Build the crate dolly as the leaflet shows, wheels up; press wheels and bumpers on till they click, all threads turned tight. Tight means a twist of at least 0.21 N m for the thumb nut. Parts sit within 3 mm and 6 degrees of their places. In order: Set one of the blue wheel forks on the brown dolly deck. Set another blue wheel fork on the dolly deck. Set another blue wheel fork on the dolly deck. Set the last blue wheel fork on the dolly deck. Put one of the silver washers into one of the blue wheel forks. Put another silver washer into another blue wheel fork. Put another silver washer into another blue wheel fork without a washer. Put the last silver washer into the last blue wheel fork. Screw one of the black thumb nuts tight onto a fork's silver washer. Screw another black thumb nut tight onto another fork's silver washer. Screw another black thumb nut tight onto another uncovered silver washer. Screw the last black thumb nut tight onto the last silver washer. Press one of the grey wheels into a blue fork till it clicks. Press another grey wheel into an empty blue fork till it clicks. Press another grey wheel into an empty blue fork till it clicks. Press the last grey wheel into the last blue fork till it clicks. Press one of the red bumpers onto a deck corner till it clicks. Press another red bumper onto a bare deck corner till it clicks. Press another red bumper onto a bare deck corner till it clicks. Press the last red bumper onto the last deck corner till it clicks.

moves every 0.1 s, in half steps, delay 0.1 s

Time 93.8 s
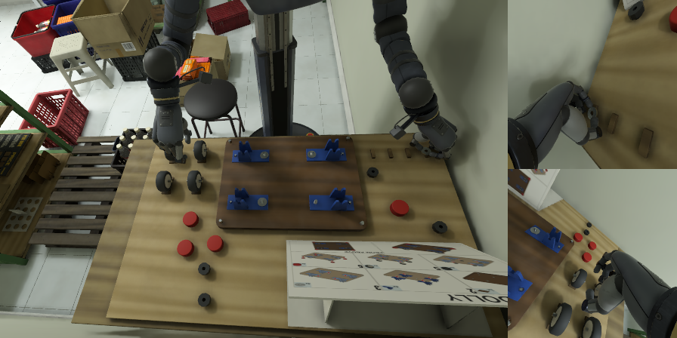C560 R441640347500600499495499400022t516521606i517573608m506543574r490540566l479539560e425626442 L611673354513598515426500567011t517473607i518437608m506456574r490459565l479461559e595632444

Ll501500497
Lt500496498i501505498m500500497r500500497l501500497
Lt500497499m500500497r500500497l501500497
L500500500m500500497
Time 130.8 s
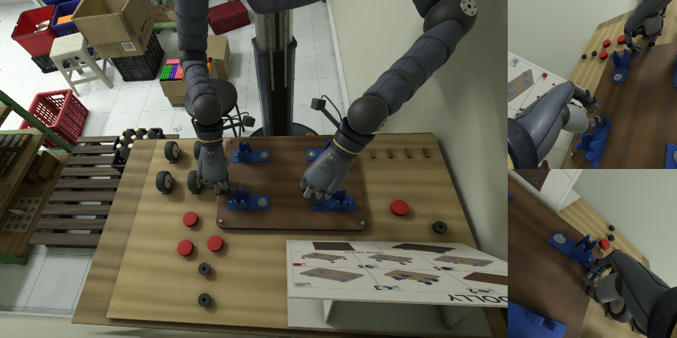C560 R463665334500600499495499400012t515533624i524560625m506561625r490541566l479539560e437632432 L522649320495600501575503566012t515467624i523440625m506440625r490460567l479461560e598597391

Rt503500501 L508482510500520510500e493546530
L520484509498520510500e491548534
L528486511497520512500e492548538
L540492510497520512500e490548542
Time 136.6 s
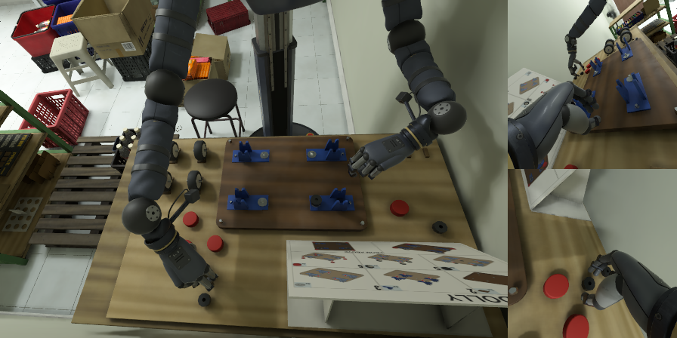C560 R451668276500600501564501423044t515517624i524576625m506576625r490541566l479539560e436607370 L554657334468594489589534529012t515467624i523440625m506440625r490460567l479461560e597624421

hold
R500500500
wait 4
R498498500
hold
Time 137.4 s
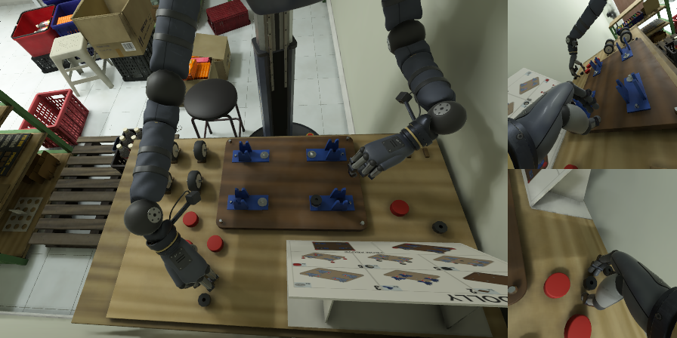C560 R451669276500600501564501423044t515517624i524576625m506576625r490541566l479539560e436607370 L554657334468594489589534529012t515467624i523440625m506440625r490460567l479461560e597624421

R500498500
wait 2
Rt500504500i500496500m500496500
Rt500505500i500495500m500495500
Rt500505500i500495500m500495500
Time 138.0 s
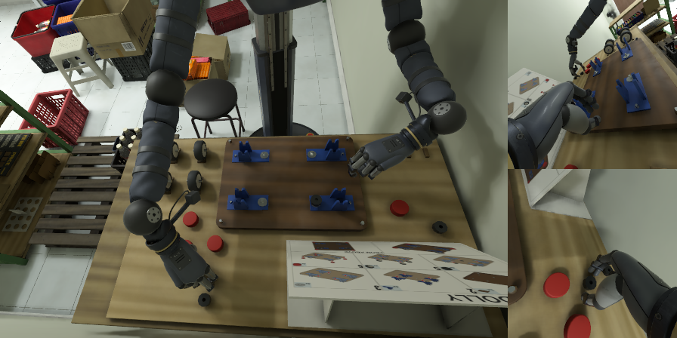C560 R451669276500600501564501423038t515520624i524573625m506573625r490541566l479539560e436607370 L554657334468594489589534529012t515467624i523440625m506440625r490460567l479461560e597624421

Rt500504500i500495500m500495500
Rt500504500i500495500m500495500
Rt500504500i500495500m500495500
Rt500504500i500495500m500495500
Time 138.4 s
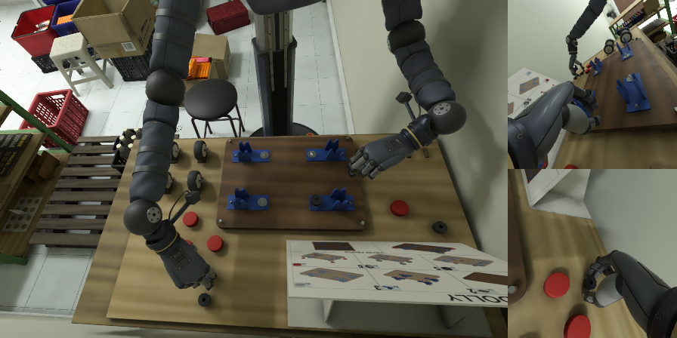C560 R451669276500600501564501423028t515524624i524568625m506568625r490541566l479539560e436607370 L554657334468594489589534529012t515467624i523440625m506440625r490460567l479461560e597624421

Rt500505500i500495500m500495500
Rt500500499i500495500m500499500
Rt500506499i500498500m500498499r500500499l500501499
Rt501512497i499497499m500496498r500500497l500501498
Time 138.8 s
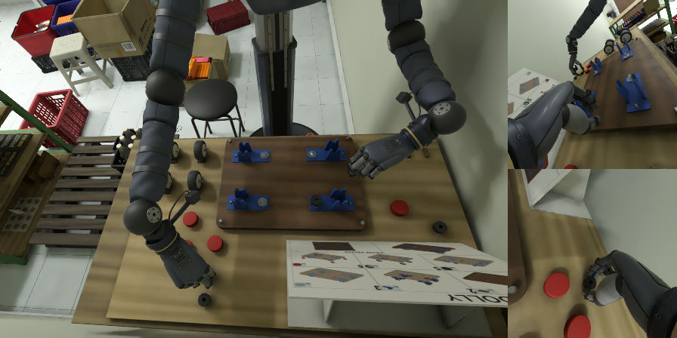C560 R451669276500600501564501423024t515525624i524564626m506565626r490541566l479539560e436607370 L554657334468594489589534529012t515467624i523440625m506440625r490460567l479461560e597624421

Rt502517496i499495498m500494497l501500497
Rr500500497l501500497
Rt501515496i499492497m499492497r500500497
Rr500500497l501500498
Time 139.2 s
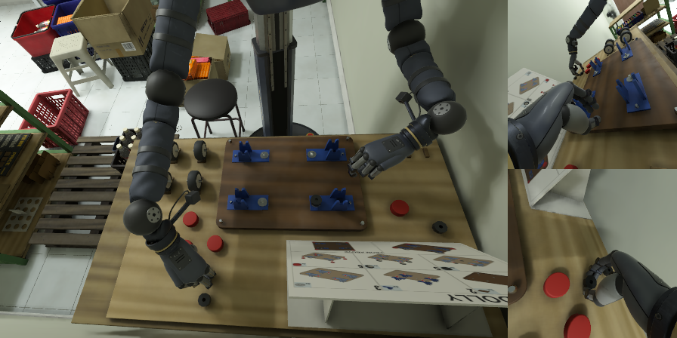C560 R451669276500600501564501423022t515528624i524564625m506565625r490541562l479539556e436607370 L554657334468594489589534529012t515467624i523440625m506440625r490460567l479461560e597624421

Rr500500497l500500498
hold
R500496500t501513497i499494499m500493498r500501497l500501498
R502472502t501510498i499495499m500495499l500501498
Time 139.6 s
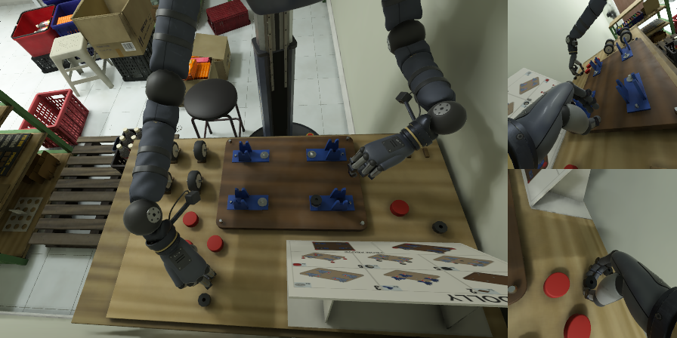C560 R451669276500600501564501423022t515527624i524564625m506564625r490540560l479539554e436607370 L554657334468594489589534529012t515467624i523440625m506440625r490460567l479461560e597624421

R504448506r500501497l500501498
R513430517500502500500m500494498
R525424531r500501498l500501499
R540430546500504500500t501512497
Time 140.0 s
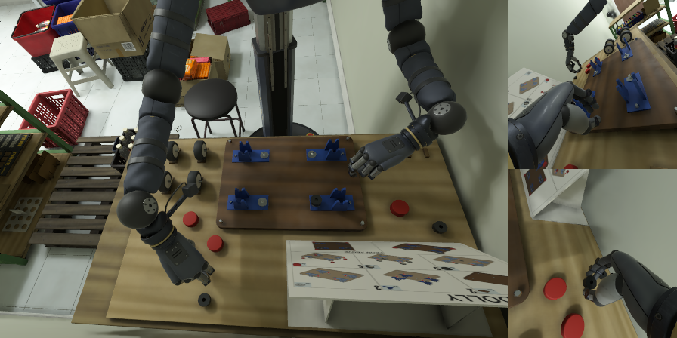C560 R454654280500600500563500423022t515527624i524564625m506565626r490542556l478541552e430609375 L554657334468594490589534529012t515467624i523440625m506440625r490460567l479461560e597624421

R550442556500506500500t502513496i499494498m500493497r499502499l500501499e486528541
R559458564500506500500t502515496i499493498
R563470567500506500500m500492497
R565482569502506498500
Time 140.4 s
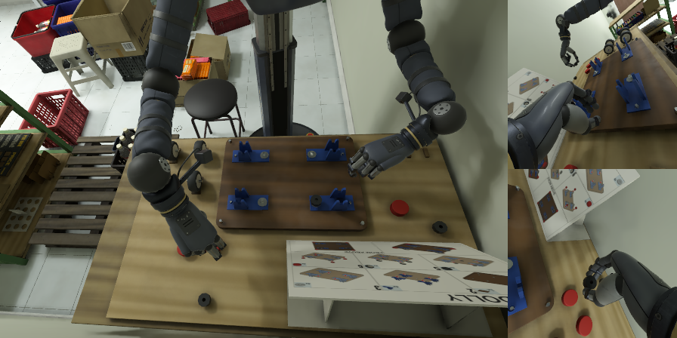C560 R466645294499600499559500419022t515527624i524564625m506564625r490543556l478542551e427616385 L554657334468594490589534529012t515467624i523440625m506440625r490460567l479461560e597624421

R567492571502508498500
R567506571502508500500
R563516569500506500500
R559532566500506500500
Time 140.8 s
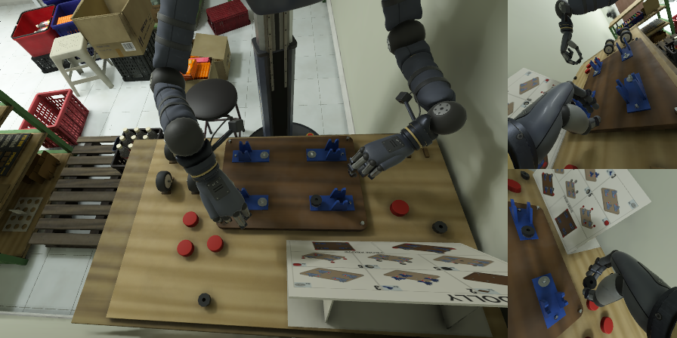C560 R479645307500600500555500416022t515527624i524564625m507564625r490543556l478542551e430622394 L554657334468594490589534529012t515467624i523440625m506440625r490460567l479461560e597624421

R553544558500506500500
R538552540
R521552521
R506534508502500500500
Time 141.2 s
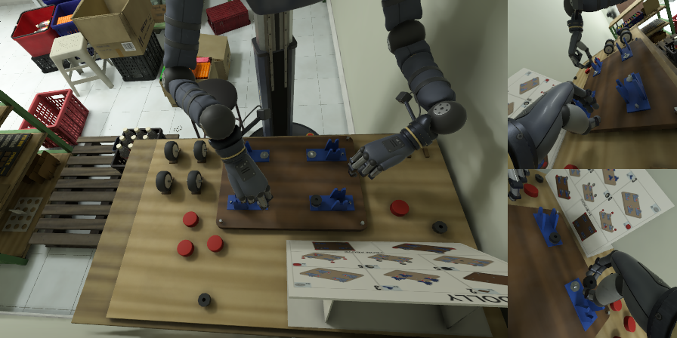C560 R489656318500600500552500415022t515527624i524564625m507564625r490543556l478542551e433627403 L554657334468594489589534529012t515467624i523440625m506440625r490460567l479461560e597624421

R502512502
hold
hold
hold
R500502500
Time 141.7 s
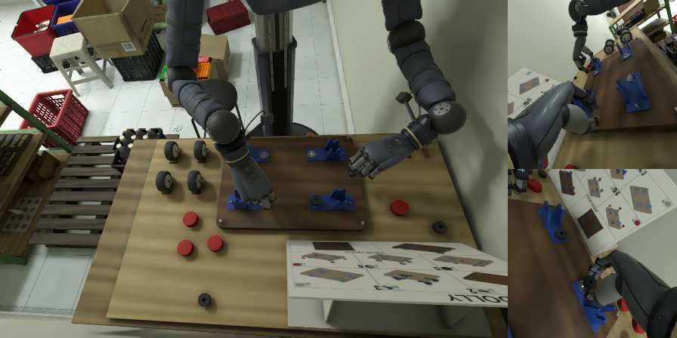C560 R489657319500600500552501415022t515527624i524564625m507564625r490543556l478542551e434627403 L554657334468594489589534529012t515467624i523440625m506440625r490460567l479461560e597624421

R500504500
R500508500
R500510500
R500510500
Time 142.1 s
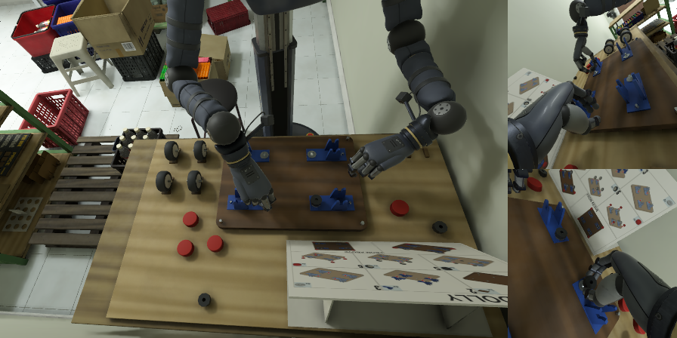C560 R489659319500600501552501415022t515527624i524564625m507564625r490543556l478542551e434628404 L554657334468594489589534529012t515467624i523440625m506440625r490460567l479461560e597624421

R500510502
R500510502
R500510500
R500508500
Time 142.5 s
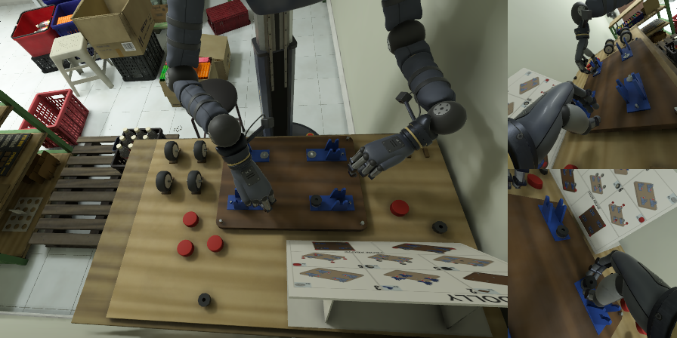C560 R489661319500600500552501415022t515527624i524563625m507564625r490543556l478542551e434628404 L554657334468594489589534529012t515467624i523440625m506440625r490460567l479461560e597624421

hold
hold
R502502500t500508498i499496499m500496499 L500526500
R502502498t500501500i500499500m500499500 L500548500
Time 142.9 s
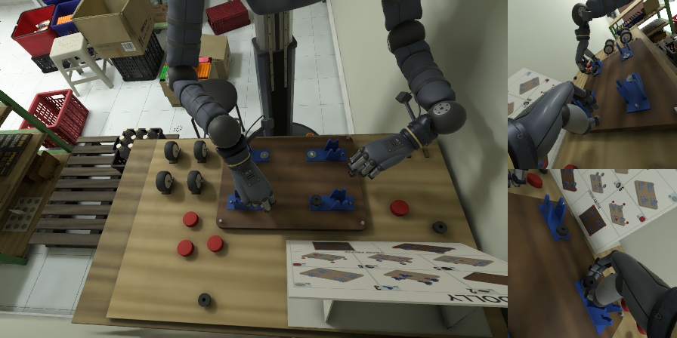C560 R489661319500600500552500415023t515526624i524563625m507564625r490543556l478542551e434628404 L554661334468594490589534529012t515467624i523440625m506440625r490460567l479461560e597624421

R502502496t500499500i500501500m500501500 L500542500
R504502494t500498500i500503500m500503500 L500524498
R506500492t500498500i500505500m500505500 L500522500500500500500
R505500486t500495500i500509500m500508500r500499502l500499501 L498528500
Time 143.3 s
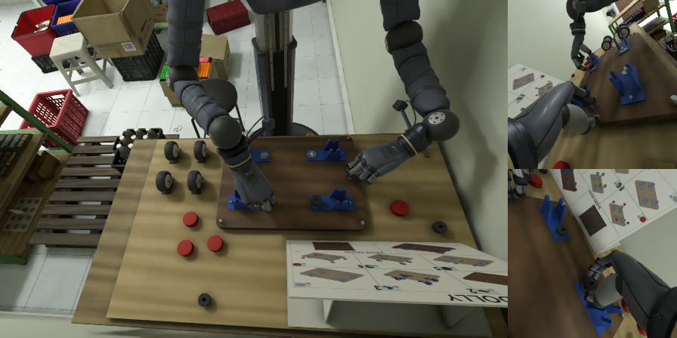C560 R490661318500600500552501415030t515522625i524566625m507567625r490543556l478542551e435628403 L555665334467594489589534529009t516464623i523440625m506440625r490460567l479461560e596625421

R507502484t501491499i500511500m500510500r500498504l500498504 Lt498504502
R509502484498500498500t501493499r501496505l501497504 Lt498506503
R519502487t501496499r500499506l501499505 Lt497508503
R528502491500500500500t500499500r500500504 Lt497510503
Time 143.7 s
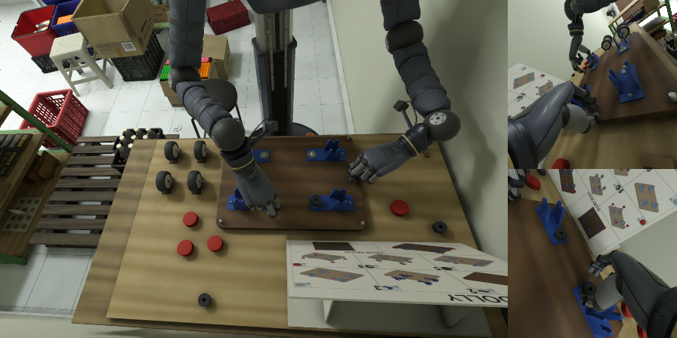C560 R494661316500600499552499415052t515510624i524577625m507577625r490540562l478539556e437628401 L555665334468594489589534529007t517461623i523440625m506440625r490460567l479461560e596624421

R527502483t500502500r500501503l501500503 Lt496511503
R523502473t500504500r500500502 Lt496511503
R508502464t499506500r500500502l500500502 Lt496512503
R492504462t498507500 Lt496513503
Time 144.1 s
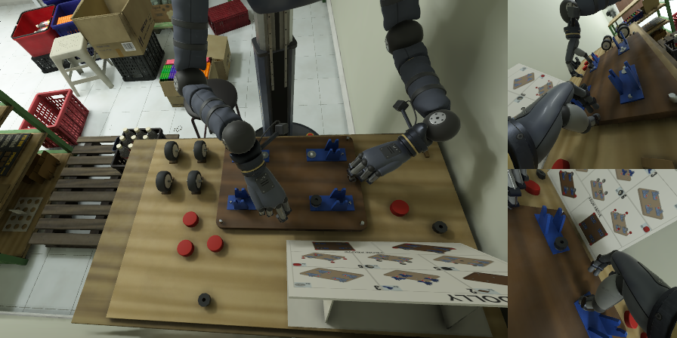C560 R498661312500600500552500415052t519510624i524577625m507577625r490541565l479539558e442628397 L555665334467594489589534529007t516462623i523440625m506440625r490460567l479461560e596625421

R477504467t496508500r500499501l500500501 Lt495514503
R463504478t492506500 Lt495515503
R458506496t491501500 Lt495516503
R463508514t491496500 Lt494517503
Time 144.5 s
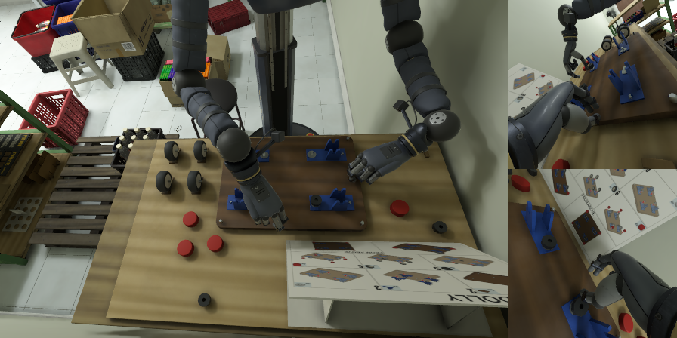C560 R492661309500600499552499414036t515526623i524577625m507577625r490540566l478539559e439626396 L555665334467594489589535529009t517463623i523440625m506440625r490460567l479461560e596625421

R475508527t493490501 Lt494517503
R493510534t497487501 Lt493517503
R513508531502500500500t502486502 Lt493517503
R527506521t505489501 Lt493517503
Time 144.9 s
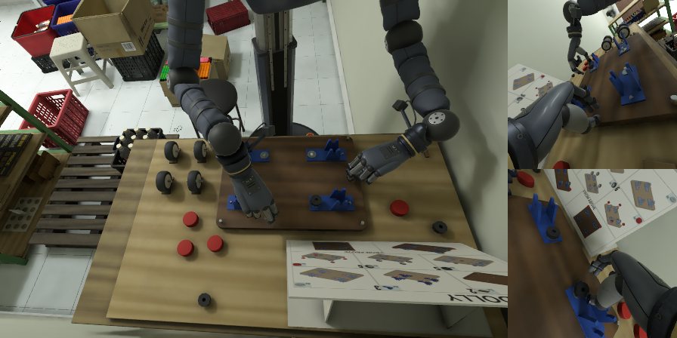C560 R490661314500600499552499415047t506515624i524577625m507577625r490540566l478539559e436627401 L554664334468594489589534529011t516465624i523440625m506440625r490460567l479461560e596624420

R536504504t509494501
R536506488t509499500
R523504471t507503500 Lt494517502
R510504462t504506500
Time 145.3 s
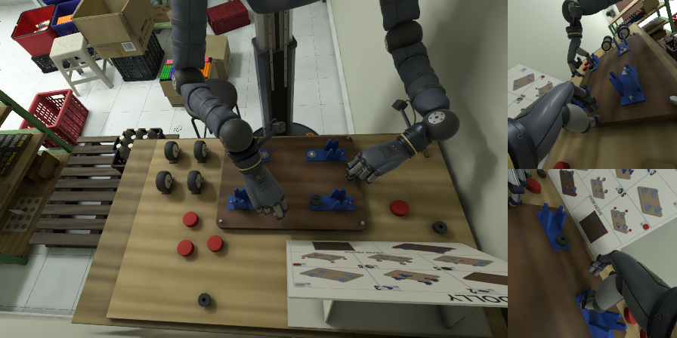C560 R497661313500600500552500415055t519507624i524577625m507577625r490540566l478539559e441628399 L554664334467594489589534529010t516465624i523440625m506440625r490460567l479461560e596625421

R492504462t501507500 Lt493518502
R479504467t497509500 Lt493519502
R467504479t492509500e488496499
R458506494e480498511
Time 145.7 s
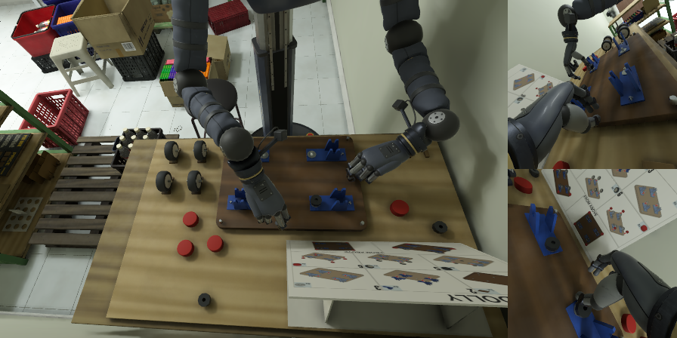C560 R495661308501600499552499414042t525520624i524577625m507577625r490540566l478539559e441627395 L554664334467594489589535529010t516464624i523440625m506440625r490460567l479461560e596625421

R462508512t487498500 Lt493520502
R473510527t488491501 Lt493521502
R489512534t492485501 L498530500t492521502
R509512534t498481502
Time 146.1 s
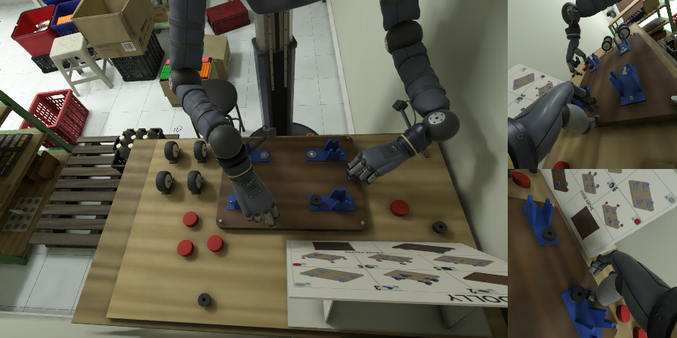C560 R490661312500600499552499414036t507526623i524577625m507577625r490540566l478539559e437627400 L554664334467594489589534529012t516466624i523440625m506440625r490460567l479461560e596624421

R529510523t504483502 Lt492520502
R538506506t508490501
R535504486t509497501 Lt493519502
R527504473t507502500 Lt493519502
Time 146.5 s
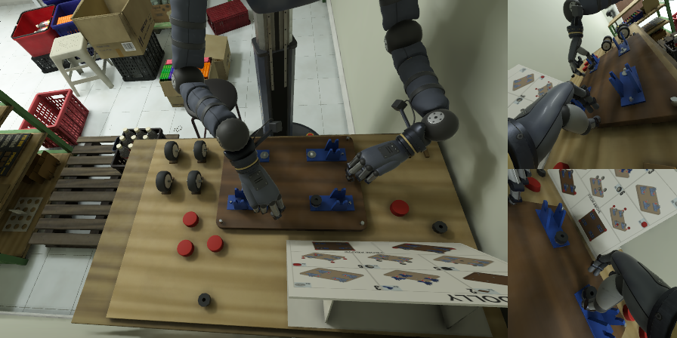C560 R496662315500600499552499415057t512505624i524577625m507577625r490540566l478539559e440629400 L554664334467594489589534529012t515467624i523440625m506440625r490460567l479461560e596624420

R510504464t505506500 Lt493519502
R494504460t503510500 Lt493518502
R479504467t498512500
R465504475t493513500
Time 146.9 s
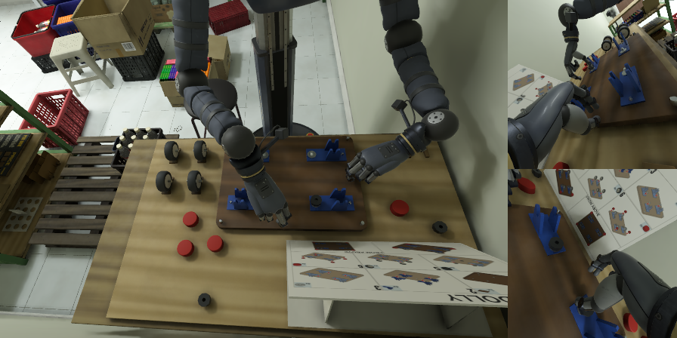C560 R496661310501600500552500414051t529511624i524577625m507577625r490540566l478539559e442627396 L554664335467594489589535529011t515465623i523440625m506440625r490460567l479461560e596624421

R458504490t488511500
R458506504t484506500 L500528498
R469510523t483496501 L498528498t493520503
R483512535t485488502
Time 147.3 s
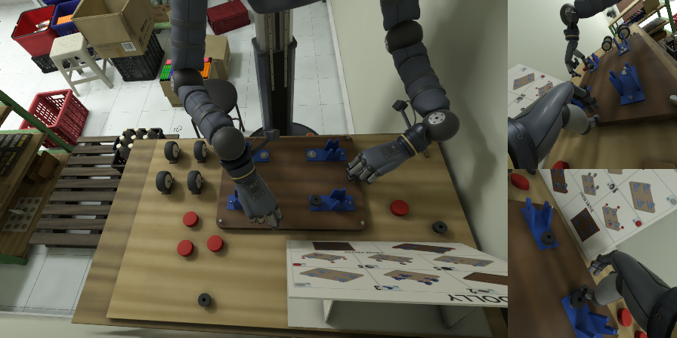C560 R491661311501600498551498414025t514537620i524577625m507577625r490540566l478539559e438627398 L554664334467594489589535529011t516465623i523440625m506440625r490460567l479461560e596624421

R503512532t489478503
R523512527t497473504
R537512512t504473503 L500530500
R538514498t515478503
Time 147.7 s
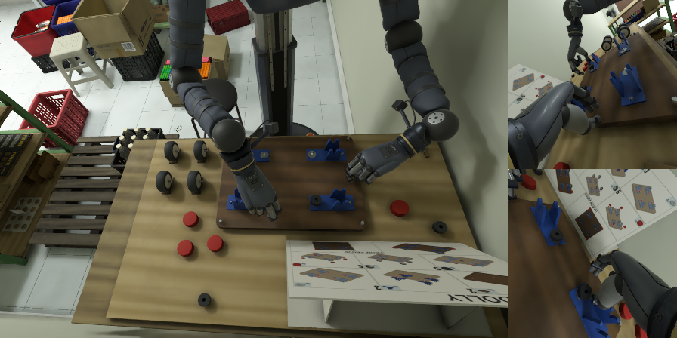C560 R493661315500600499552499414050t496512622i524577625m507577625r490540566l478539559e439628401 L554664334468594489589534529013t515467624i523440625m506440625r490460567l479461560e596624420

R531512479t518491502 Lt492517502
R518506463t517502502 L502532498
R498506462t511508501
R480506465t504513500 L502530498
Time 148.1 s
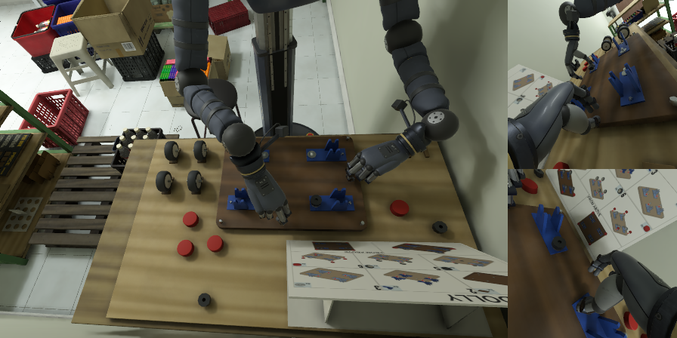C560 R497662310500600500552500414063t525499624i524577625m507577625r490540566l478539559e442628396 L554664335467594489589535529011t515465624i523440625m506440625r490460567l479461560e596624421

R465504477t498516500 L500530498t493518503
R460504490t492516500
R462506506t487513500 Lt494519503
R469506515t481510501 Lt494521502
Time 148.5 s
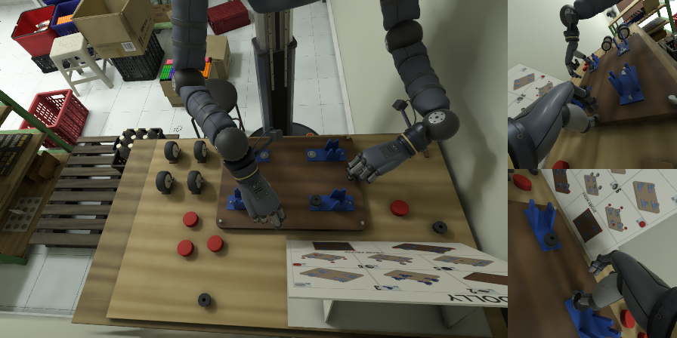C560 R493661311501600500551499414046t535516623i524577625m507577625r490540566l478539559e439627398 L555664335467594489589535529009t515463624i523440625m506440625r490460567l479461560e596624421

R479508519t478505501 L496528496
R489508519t476499501 Lt493522502
R490508510t476495501
Rt479495500 Lt493521502
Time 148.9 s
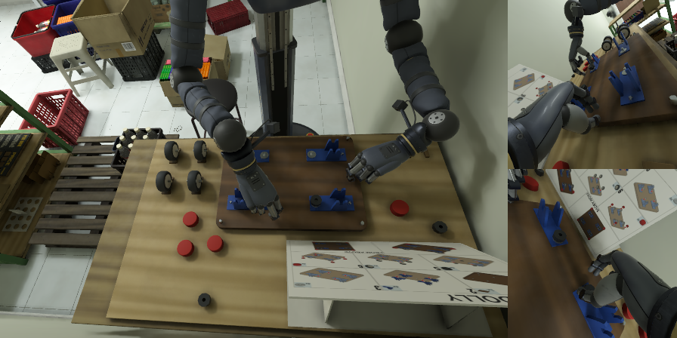C560 R492662317500600500551499414045t518517625i524577625m507577625r490540566l478539559e437628402 L554664335467594489589535529011t515466624i523440625m506440625r490460567l479461560e596624420

R492506490t481498498
Rt487501498 L502530498t494520502
Rt493502498
R504504494t500502500 Lt494518503
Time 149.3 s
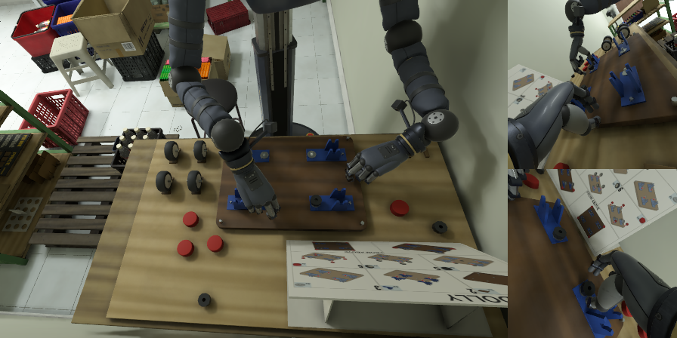C560 R491662316500600499552499414046t502516623i524577625m507577625r490540566l478539559e437628402 L554664334467594489589534529013t515467624i523440625m506440625r490460567l479461560e596624420

R518504495t510500501
R530504497t513500502 L502530500t493518503
R534504489t515502502
R531504477t514507501 Lt494517502
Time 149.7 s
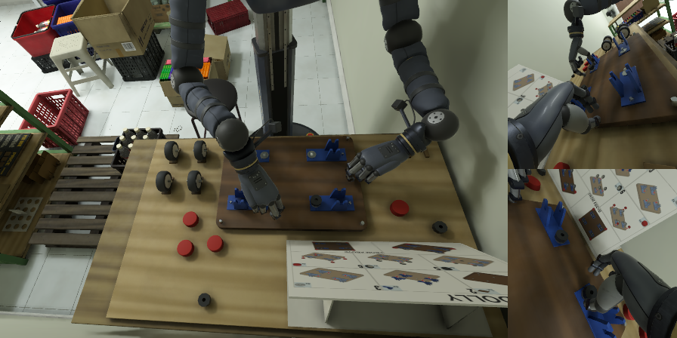C560 R495662316500600499552500415054t512508624i524577625m507577625r490540566l478539559e440628401 L554664334468594489589534529012t515467625i523440625m506440625r490460567l479461560e596624421

R516504463t508510500 L502532498
R500504460t503509500
R485504467t500505500
R473504477t497503500
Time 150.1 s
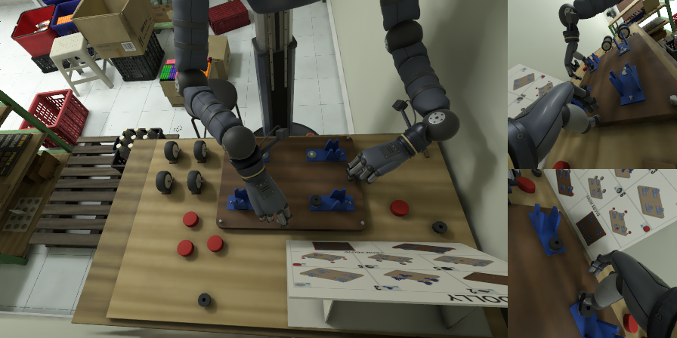C560 R497662309500600499552499415043t522519624i524577625m507577625r490540566l478539559e442627396 L554664334467594489589535529010t516465624i523440625m506440625r490460567l479461560e596624421

R468504491t495500500
R466506503t493496500 Lt493520502
R473508517t492491501
R481510529t493486501
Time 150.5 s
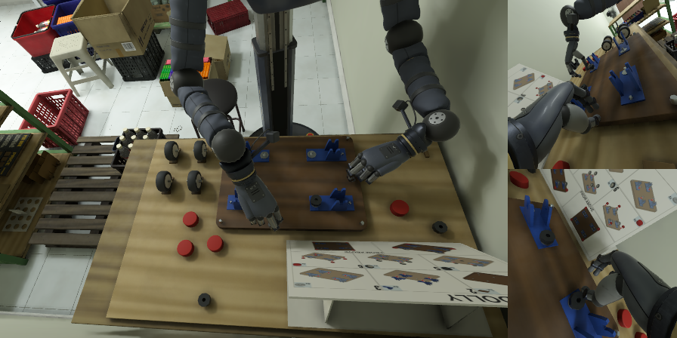C560 R490661310500600498552499414032t513530622i524577625m507577625r490540566l478539559e438627397 L554664334467594489589535529010t516465624i523440625m506440625r490460567l479461560e596624421

R497512534t497482502
R515510533t501479502 Lt492520502
R531506523t506485501
R536504506t508493500
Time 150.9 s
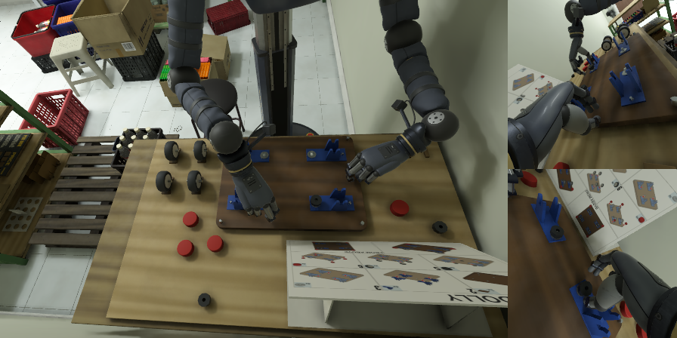C560 R492662316500600499552499415053t512509624i524577625m507577625r490540566l478539559e437628402 L554664334468594489589534529012t515467623i523440625m506440625r490460567l479461560e596624420

R533506487t504504500
R525506475t501508500 Lt493519503
R511504468t500508500 Lt493519503
R498502462t498508500
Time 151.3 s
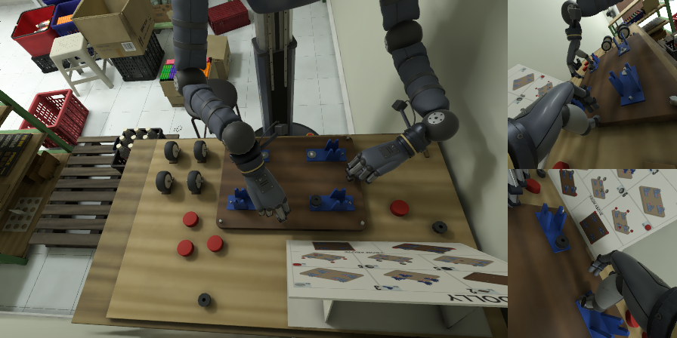C560 R498662313500600500552500415051t518511625i524577625m507577625r490540566l478539559e442628398 L554664334467594489589534529011t515466623i523440625m506440625r490460567l479461560e596624421

R484502465t496508500
R473504473
R463506488t492502499
R462508502t492498500 Lt493520503
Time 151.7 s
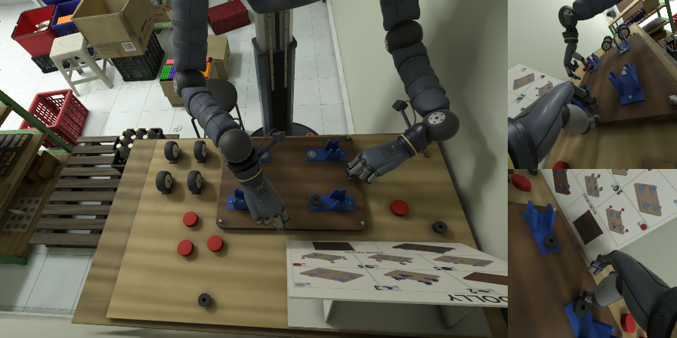C560 R494662308500600499552499414038t518524624i524577625m507577625r490540566l478539559e440627395 L554664334467594489589535529010t516465623i523440625m506440625r490460567l479461560e596624421

R471508517t493493500 Lt493520503
R483508529t496490501
R499510532t500488501
R515508527t503488501e507512526
